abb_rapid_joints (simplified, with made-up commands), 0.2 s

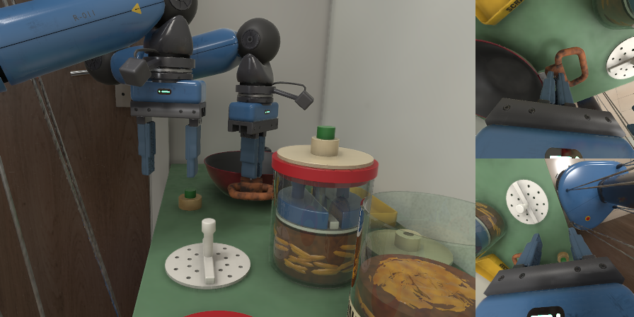R joints -19 -22 133 0 -111 -51, 278 -147 122, 0 0 -100, -94 34 0, 54. L joints -38 15 88 0 -103 170, 431 -58 87, -1 0 -100, -75 -67 1, 8. Torso joints 723. Base. Camera 239 -651 252, 26 94 -23, 96 -26 3
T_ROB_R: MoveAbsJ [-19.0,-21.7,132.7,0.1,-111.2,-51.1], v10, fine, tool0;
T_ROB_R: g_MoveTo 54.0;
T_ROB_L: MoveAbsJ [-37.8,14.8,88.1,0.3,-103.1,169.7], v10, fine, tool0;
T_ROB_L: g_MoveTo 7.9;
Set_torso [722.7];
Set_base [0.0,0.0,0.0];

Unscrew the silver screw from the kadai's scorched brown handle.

T_ROB_L: MoveAbsJ [-37.8,14.9,88.4,0.3,-103.5,169.7], v20, fine, tool0;
T_ROB_L: g_MoveTo 5.1;
Set_base [0.2,0.0,0.0];
